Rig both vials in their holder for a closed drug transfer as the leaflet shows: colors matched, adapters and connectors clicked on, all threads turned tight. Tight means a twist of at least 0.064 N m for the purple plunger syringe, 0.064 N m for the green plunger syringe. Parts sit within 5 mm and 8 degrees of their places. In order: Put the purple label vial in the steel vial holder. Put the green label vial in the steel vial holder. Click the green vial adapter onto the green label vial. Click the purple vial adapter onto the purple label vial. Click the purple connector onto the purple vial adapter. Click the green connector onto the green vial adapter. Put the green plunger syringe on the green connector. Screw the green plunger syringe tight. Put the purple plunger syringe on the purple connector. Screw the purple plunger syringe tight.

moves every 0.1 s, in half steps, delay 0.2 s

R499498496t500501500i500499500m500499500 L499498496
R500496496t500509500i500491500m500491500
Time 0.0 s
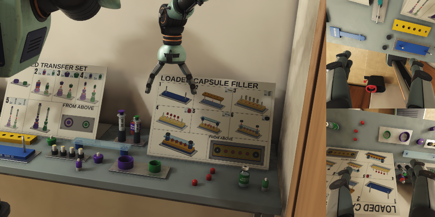C521 R506590536500600500400500508126t500425646i512574647m488574647e528496468 L307590556500600500600500492126t500575645i512426647m488426647e281470514

R500492496t500512500i500488500m500488500
Rt500511500i500489500m500489500
Rt500508499i500490499m500490499
Rt500506500i500489500m500489500
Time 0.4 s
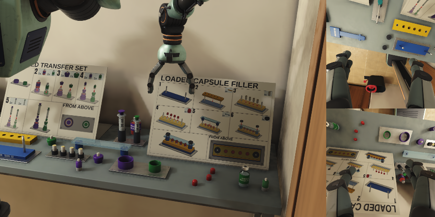C521 R506589536500600500400500508111t500435646i512563647m488563647e528496468 L307590556500600500600500492126t500575645i512426647m488426647e281470514

Rt500506500i500489500m500489500
Rt500506500i500488500m500488500
Rt500507500i500489500m500489500
Rt500508500i500496500m500496500
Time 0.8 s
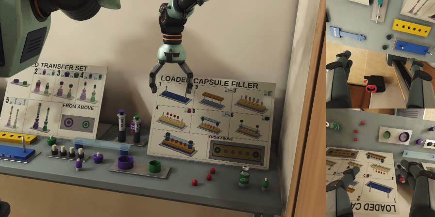C521 R506589536500600500400500508090t500443646i512551647m488551647e528496468 L307590556500600500600500492126t500575645i512426647m488426647e281470514

R500494494t500509500i500496500m500496500
Rt500509500
Rt500502500i500495500m500495500
Rt500518498i500482498m500482498
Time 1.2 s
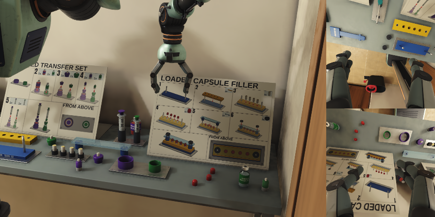C521 R506589536500600500400500508073t500453646i512543647m488543647e528497467 L307590556500600500600500492126t500575645i512426647m488426647e281470514

R499498496t500502500i500500499m500500499
Ri500504500m500504500
R494500496501500502500
R488502496502500506500
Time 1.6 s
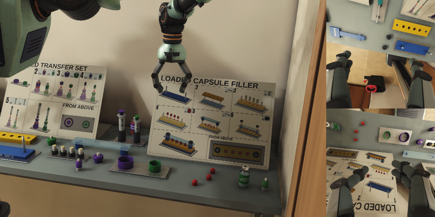C521 R506589536500600500400500508055t500462645i512535646m488535646e528498467 L307590556500600500600500492126t500575645i512426647m488426647e281470514

R478506498504500511500
R464508500507500519500
R452512503507502525500
R441512507509502531500
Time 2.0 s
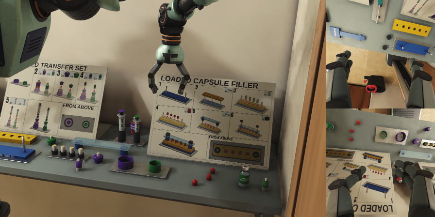C521 R503590536494600502401494508065t500458646i512541647m488541647e529500466 L307590556500600500600500492126t500575645i512426647m488426647e281470514

R431510510513504536500
R420504515518506542500
R413498517520508548500e506572475
R410490522521510552500e501556478
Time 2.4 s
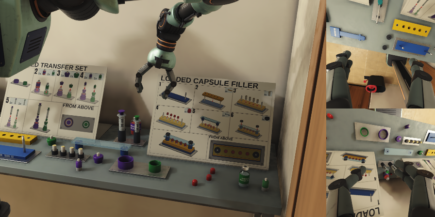C521 R489593539472595510405471509066t500458646i512541647m488541647e530505464 L307591556500600500600500492126t500575645i512426647m488426647e281470514

R410480529524514553500
R413468536526518554500
R421458540527522556500
R431450545528526558500
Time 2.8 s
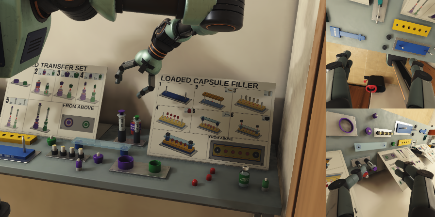C521 R470590546442576527423437509066t500458646i512541647m488541647e530519459 L307590556500600500600500492126t500575645i512426647m488426647e281470513

R445442548528532560500
R461438551528538558500
R480440550523542557500
R496444548519546557500
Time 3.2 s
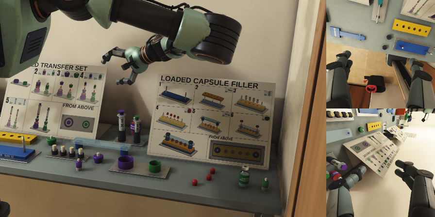C521 R457579556425540553456410506066t500458646i512541647m488541647e527536453 L307590556500600500600500492126t500575645i512426647m488426647e281470513

R513450546514548555500
R526462542509550552500
R537476536503552550500
R542494527498550548500
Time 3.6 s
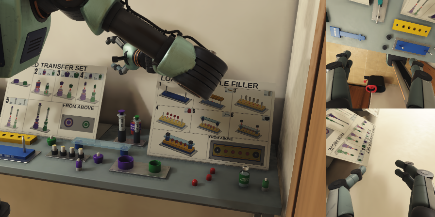C521 R457567567438505579495400503066t500458646i512541647m488541647e519554446 L307590556500600500600500492126t500575645i512426647m488426647e281470514

R543510518491548546500
R539524513487544545500
R532534507484540542500
R524544502478536540500
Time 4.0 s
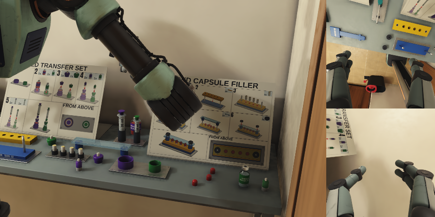C521 R467567574471492595530405502066t500458646i512541647m488541647e505570441 L307590556500600500600500492126t500575645i512426647m488426647e281470514

R516550496476530539500
R504552492475524537500
R494554489475518535500
R485550488476514532500
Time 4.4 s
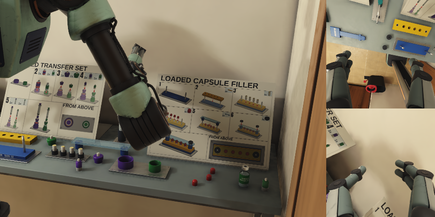C521 R471577575495502600557418505066t500458646i512541647m488541647e489581438 L307590556500600500600500492126t500575645i512426647m488426647e281470514

R481548488477510530500
R476540487480506527500
R474534488482504521500
R475528490485502518500
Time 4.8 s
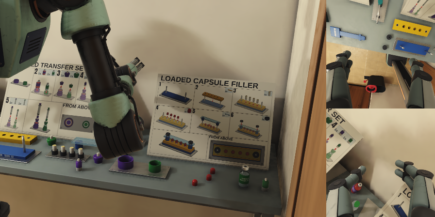C521 R468588573502519598574434511066t500458646i512541647m488541647e475587437 L307590556500600500600500492126t500575645i512426647m488426647e281470514

R477522489487500517500
R480516492490500514500
R487510494493500509500
R492504496
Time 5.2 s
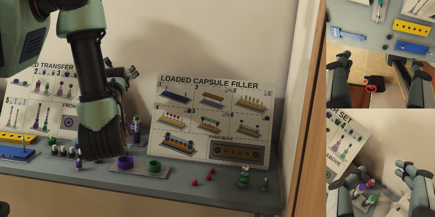C521 R463594571500529596583446516066t500458646i512541647m488541647e466590436 L307591556500600500600500492126t500575645i512426647m488426647e281470514

R499500496499500503500
hold
hold
hold
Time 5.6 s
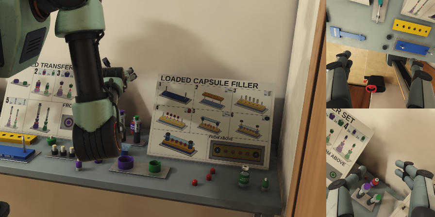C521 R461595571499532595584449517066t500458646i512541647m488541647e463590436 L307591556500600500600500492126t500575645i512426647m488426647e281470514

hold
hold
R502500499
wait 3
R503500501489502506500
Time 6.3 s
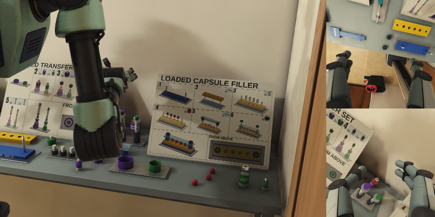C521 R461595571499532595585449517066t500458646i512541647m488541647e463590437 L307591556500600500600500492126t500575645i512426647m488426647e281470514

R503504503474506512500
R503504508459512517500
R503506508450516521500
R502510512444522523500
R504520518440526522500
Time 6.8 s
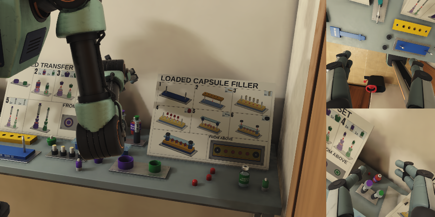C521 R462597571500546589589459521066t500458646i512541647m488541647e463592443 L307590556500600500600500492126t500575645i512426647m488426647e281470514

R508538527441528520500
R514556533445530518500
R521570539451530516500 L501498497
R530578542461528515500
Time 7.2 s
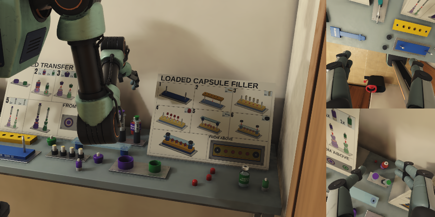C521 R463602575504578563597481517066t500458646i512541647m488541647e458594468 L307591556500600500600500492126t500575645i512426647m488426647e281470514

R536580540471522513500
R539576537479520512500
R534558528484516510500
R525538516488512507500
